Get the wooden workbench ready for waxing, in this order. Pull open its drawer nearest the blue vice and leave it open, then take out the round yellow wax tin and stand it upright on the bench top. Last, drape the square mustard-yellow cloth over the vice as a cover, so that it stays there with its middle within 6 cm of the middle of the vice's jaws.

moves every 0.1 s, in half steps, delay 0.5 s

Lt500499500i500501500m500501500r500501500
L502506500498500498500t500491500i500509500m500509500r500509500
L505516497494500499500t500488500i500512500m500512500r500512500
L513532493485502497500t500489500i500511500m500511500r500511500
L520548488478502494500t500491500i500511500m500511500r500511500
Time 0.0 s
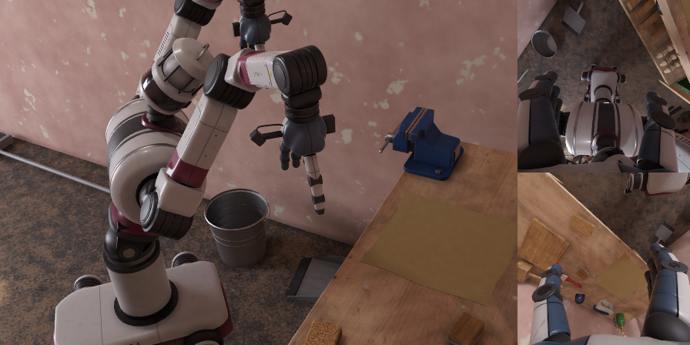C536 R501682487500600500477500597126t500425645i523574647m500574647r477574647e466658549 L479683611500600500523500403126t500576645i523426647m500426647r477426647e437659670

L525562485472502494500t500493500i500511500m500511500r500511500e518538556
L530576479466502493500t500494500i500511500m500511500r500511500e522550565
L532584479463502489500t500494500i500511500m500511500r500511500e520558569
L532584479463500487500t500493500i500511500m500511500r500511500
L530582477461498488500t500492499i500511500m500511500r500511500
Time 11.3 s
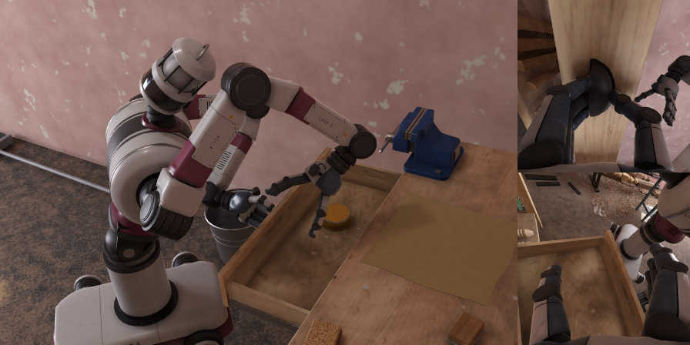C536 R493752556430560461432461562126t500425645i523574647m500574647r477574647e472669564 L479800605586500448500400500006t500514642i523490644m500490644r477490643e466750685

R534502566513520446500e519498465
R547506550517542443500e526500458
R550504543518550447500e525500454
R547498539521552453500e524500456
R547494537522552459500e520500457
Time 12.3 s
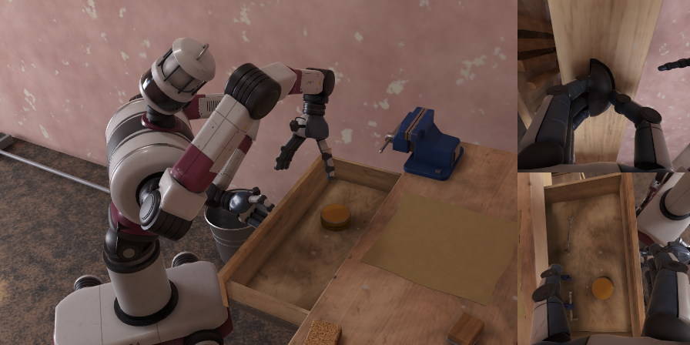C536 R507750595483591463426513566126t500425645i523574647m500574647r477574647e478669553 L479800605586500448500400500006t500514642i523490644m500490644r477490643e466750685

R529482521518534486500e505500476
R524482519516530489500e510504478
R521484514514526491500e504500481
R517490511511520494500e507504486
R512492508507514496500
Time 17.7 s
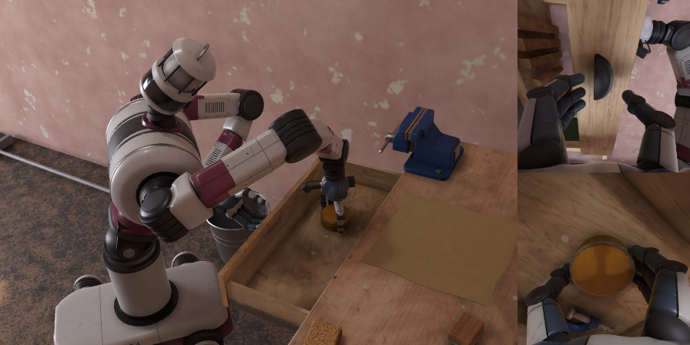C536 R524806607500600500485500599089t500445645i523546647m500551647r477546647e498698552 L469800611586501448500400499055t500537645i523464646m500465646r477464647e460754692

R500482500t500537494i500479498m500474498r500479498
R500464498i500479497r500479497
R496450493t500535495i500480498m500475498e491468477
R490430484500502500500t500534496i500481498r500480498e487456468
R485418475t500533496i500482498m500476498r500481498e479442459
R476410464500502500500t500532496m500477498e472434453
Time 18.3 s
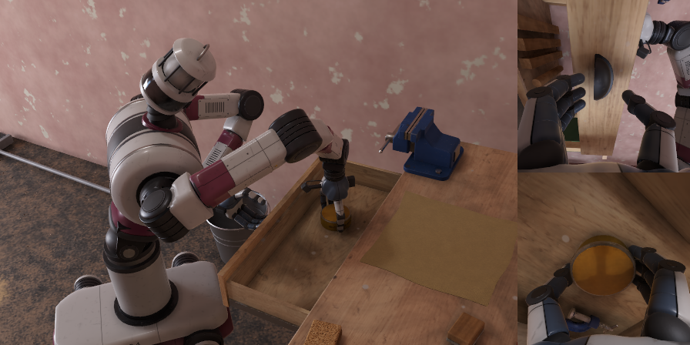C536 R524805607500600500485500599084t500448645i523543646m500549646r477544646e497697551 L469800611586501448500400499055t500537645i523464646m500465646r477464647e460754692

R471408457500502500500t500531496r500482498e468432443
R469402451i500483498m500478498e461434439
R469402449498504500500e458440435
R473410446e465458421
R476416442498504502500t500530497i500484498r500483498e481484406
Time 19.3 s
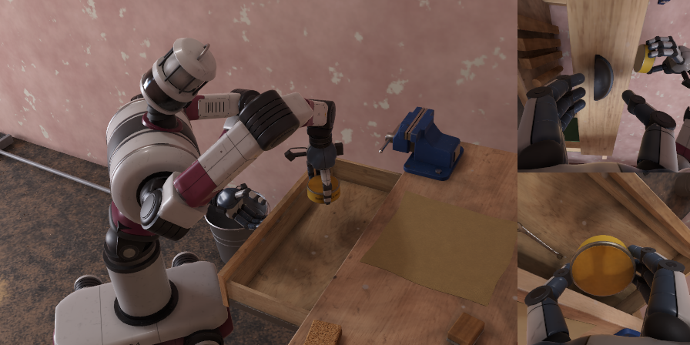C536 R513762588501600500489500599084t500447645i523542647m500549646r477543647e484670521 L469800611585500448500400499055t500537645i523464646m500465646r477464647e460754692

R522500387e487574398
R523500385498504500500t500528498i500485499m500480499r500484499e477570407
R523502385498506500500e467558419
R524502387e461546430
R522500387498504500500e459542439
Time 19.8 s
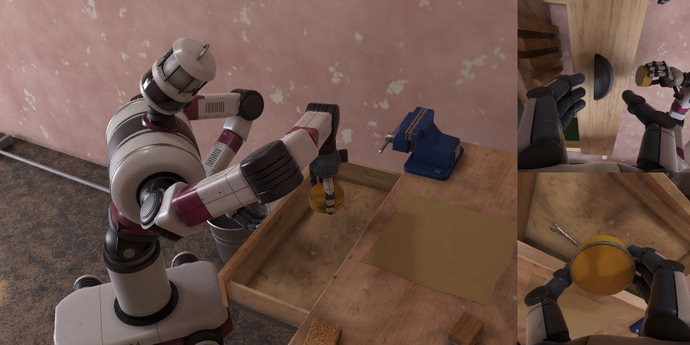C536 R517755559500600501493499600084t500447645i523542647m500548646r477543646e484685490 L469800611585501448500400499055t500537645i523464646m500465646r477464647e460754692

R522500387498504500500e461548441
R524502387498506500500e463548450
R524500387e463540459
R522498387498504500500e462532465
R522500387498504500500e468528472
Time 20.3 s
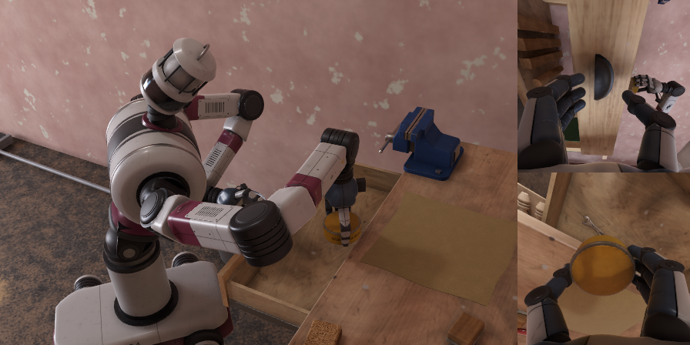C536 R523755532500600501496499600084t500447645i523542647m500548647r477543647e475700468 L469800611585501448500400499055t500537645i523464646m500465646r477464647e460754692

R522504391496504501500
R520514408496504501500
R516524427498504500500
R508534451
R505540473
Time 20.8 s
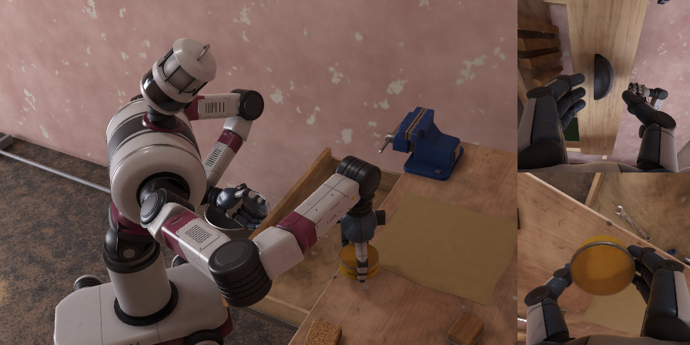C536 R529755503500600501500499600084t500447645i523542647m500548647r477543647e465710456 L469800611585500448500400499055t500537645i523464646m500465646r477464647e460755692

R501536487
R501528496
R500518500
R500510502
R500504500
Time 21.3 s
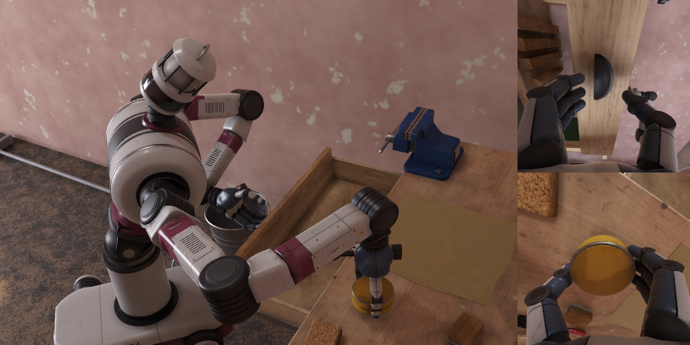C536 R533762486500600501502499600084t500447645i523542647m500548647r477543647e461715453 L469800611586501448500400499055t500537645i523464646m500465646r477464647e460755692

hold
R500502500
hold
Rt500522499i500488499m500485499r500488499
Rt500507500i500496500m500495500r500496500
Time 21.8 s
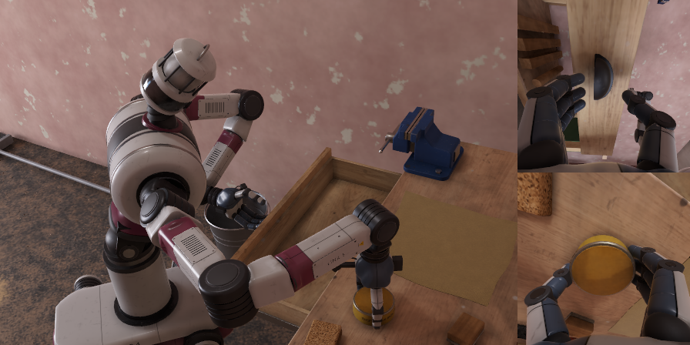C536 R533767485500600500502500600084t500447645i523542647m500548647r477543647e461717453 L469800611586501448500400499055t500537645i523464646m500465646r477464647e460755692

Rt500499500i500501500m500501500r500501500
Rt500498500i500502500m500502500r500502500
Rt500497500i500504500m500503500r500504500
R500502500t500497500i500504500m500504500r500504500
Rt500489500i500516500m500512500r500516500
Rt500488500i500518500m500514500r500518500
Rt500492500m500509500r500514499
Rm500504500r500506499
hold
Rt500501500
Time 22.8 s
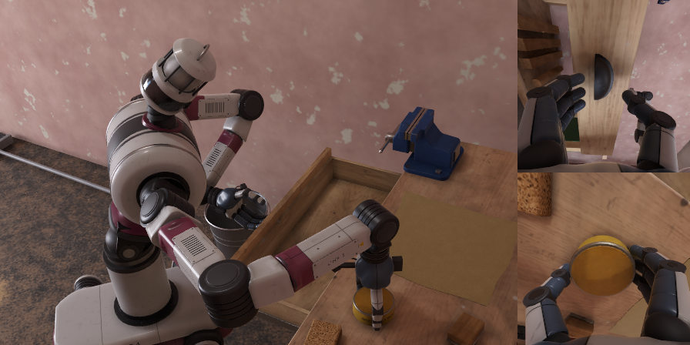C536 R533767485500600500502500600092t500443644i523547647m500553647r477548647e461717453 L469800611586501448500400499055t500537645i523464646m500465646r477464647e460755692

hold
hold
R500498500
R500490500
R500480500
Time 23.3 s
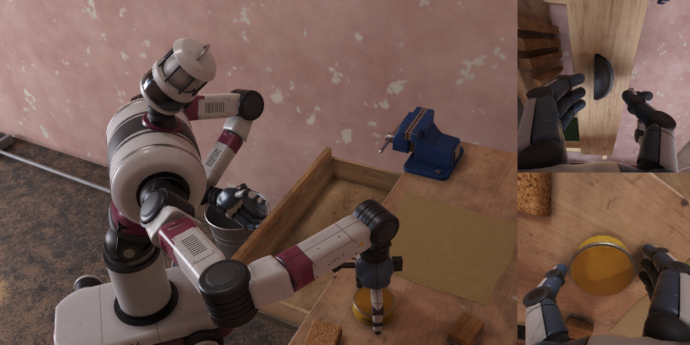C536 R533767486500600500502500600113t500434645i523563647m500564647r477564646e461717453 L469800611586501448500400499055t500537645i523464646m500465646r477464647e460755692

R500466502
R501454506500502500500
R508448519500506500500
R517450533500508500500
R525464554500512500500
R533476571500518500500e544466536
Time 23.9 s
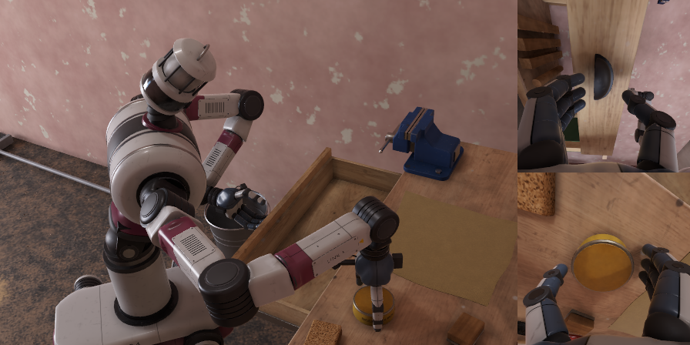C536 R533763486500600500502500600112t500434644i523563647m500564647r477564646e461716453 L469800611586501448500400499055t500537645i523464646m500465646r477464647e460755692

R540486584500522500500e552468546
R543494591502524500500e556470552 Le498496500
R544494593502524498500e555472558
R540494594502524498500
R544498595502522498500
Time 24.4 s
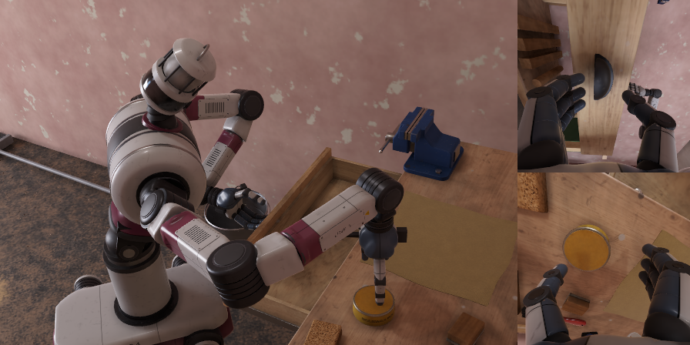C536 R538752497500600500512500599112t500434644i523563647m500564647r477564646e469707460 L469800611586501448500400499055t500537645i523464646m500465646r477464647e460755692

R546500595502522500500
R544494593502524498500
R541494590502524498500
R537496580502520498500
R532498565502516498500e531500559
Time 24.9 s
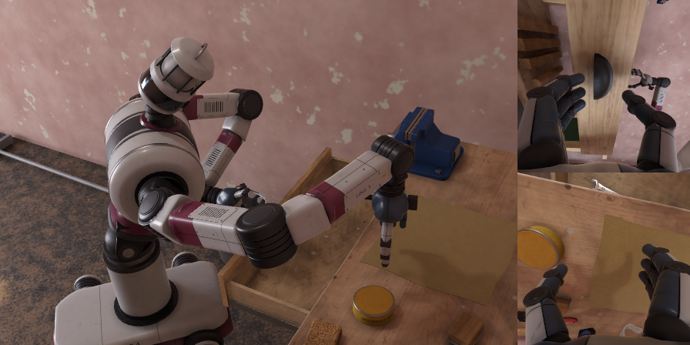C536 R549750522501600500534499594112t500434644i523563647m500564647r477564646e484699477 L469800611586501448500400499055t500537645i523464646m500465646r477464647e460754692

R522496547502512498500e521504541
R514498530502508500500
R507500515
R501500504
hold
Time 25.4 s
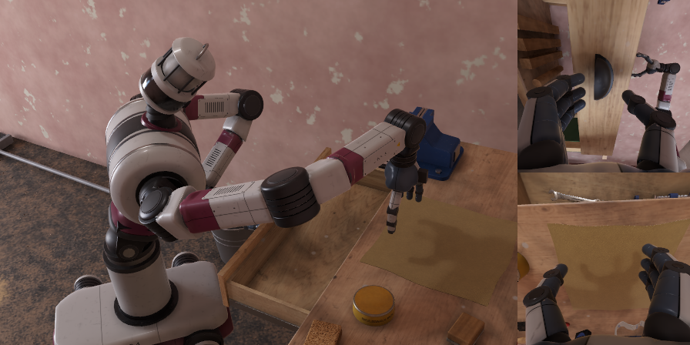C536 R559749544501600501551499586112t500434644i523563647m500564647r477564646e494696497 L469800611586501448500400499055t500537645i523464646m500465646r477464647e460754692

hold
hold
hold
R500512500t500509501i500493500m500492500r500491501
R500528500t500513501i500489500m500488500r500487501
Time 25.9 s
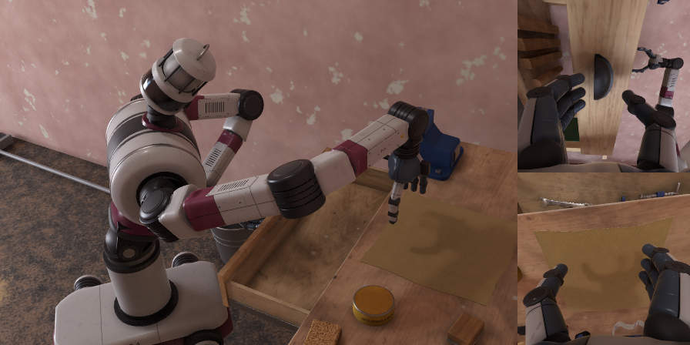C536 R561749548501600502554498584112t500434644i523563647m500564647r477564646e496696501 L469800611586501448500400499055t500537645i523464646m500465646r477464647e460755692

R498550498t500512500i500489500m500489500r500488500
R496562499i500490500m500490500r500491500
R496562499502502500500t500504500i500496500m500495500r500496500
R498552500t500504500i500496500m500496500r500497500
R500540500t500498501r500497500
R500530500t500511501i500491500m500491500r500491500e503516495
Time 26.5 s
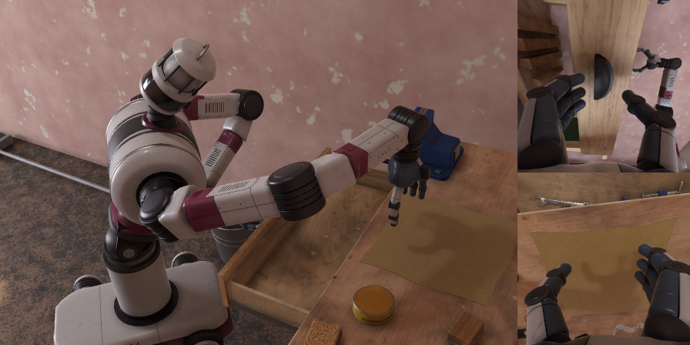C536 R561755548501600502554498584093t500444645i523554647m500554647r477553647e496698499 L469800611586501448500400499055t500537645i523464646m500465646r477464647e460755692

R500520500t500503500i500499500m500499500r500499500e503516495
R500510500t500512499i500495500m500494500r500495500
R500508502t500500499i500503500m500503500r500504500
Rt500500499
hold
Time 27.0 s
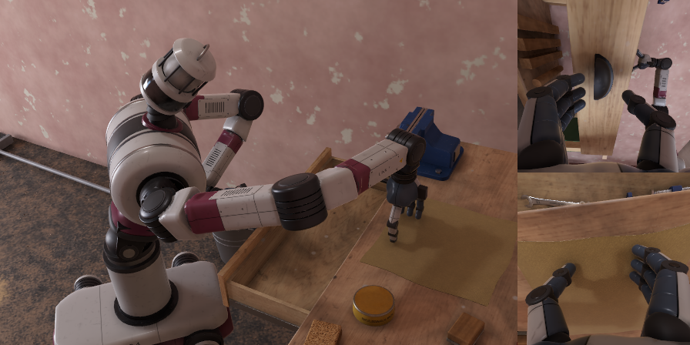C536 R560768548502600502555497583082t500448646i523547647m500547647r477546647e497703497 L469800611586501448500400499055t500537645i523464646m500465646r477464647e460755692

R500506500t500499500
Rt500505500i500496500m500496500r500496500
Rt500506501
Rm500495500
Ri500495500m500495500r500496500
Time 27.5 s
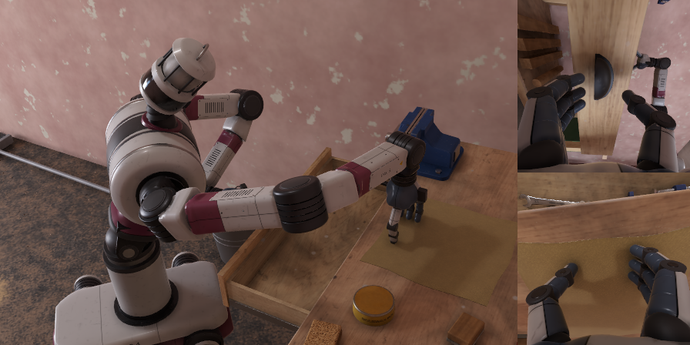C536 R560768548501600502555498584079t500451644i523547647m500547647r477547647e498704498 L469800611586501448500400499055t500537645i523464646m500465646r477464647e460755692

Rt500505500i500495500m500495500r500496500
Ri500495500m500495500r500495500
Rt500501500i500495500m500495500r500495500
Ri500495500m500495500r500495500
Ri500495500m500495500r500495500
Ri500495500m500495500r500495500
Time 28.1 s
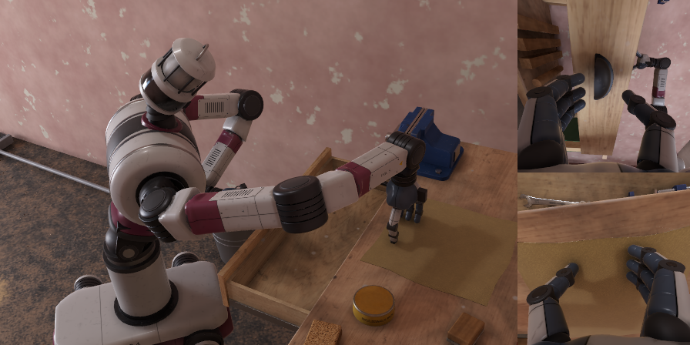C536 R560768548501600502555498583071t500452645i523542647m500541647r477542647e498704498 L469800611586501448500400499055t500537645i523464646m500465646r477464647e460755692

Ri500495500m500495500r500495500
Ri500495500m500495500r500494500
Ri500495500m500495500r500494500
Ri500495500m500494500r500494500
Ri500495500m500494500r500494500
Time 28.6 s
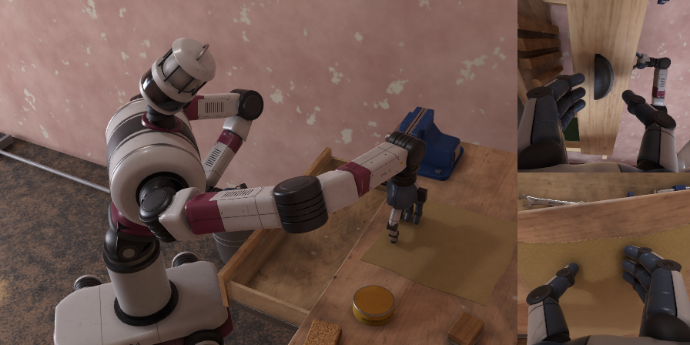C536 R560768548501600502555498583064t500453645i523537647m500534647r477536647e498704498 L469800611586501448500400499055t500537645i523464646m500465646r477464647e460755692

Ri500495500m500494500r500494500
Ri500495500m500494500r500494500
Ri500495500m500494500r500494500
Ri500495500m500494500r500494500
Ri500495500m500494500r500494500
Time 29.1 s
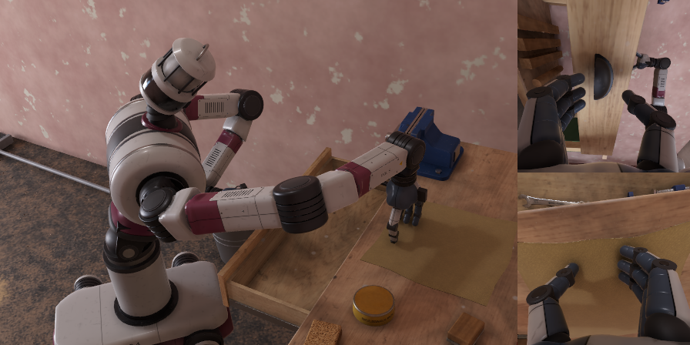C536 R560768548502600502555497583057t500452645i523531647m500527647r477529647e498704498 L469800611586501448500400499055t500537645i523464646m500465646r477464647e460755692

Ri500495500m500494500r500493499
Ri500495500m500494500r500493499
Ri500495500m500494500r500494500
Ri500495500m500494500r500495500
Ri500495500m500494500r500495500
